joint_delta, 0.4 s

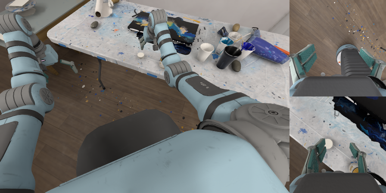R joints 56 6 60 2 -85 4, 640 -269 102, 51 -6 -86, -14 -99 -1, 72. L joints 68 0 46 0 -115 0, 552 212 125, 0 0 -100, 0 -100 0, 120. Torso joints 245. Camera 81 -24 558, 45 -18 -88, -37 -93 0

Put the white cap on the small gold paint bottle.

R575458278488603461500 L502500497501501500500
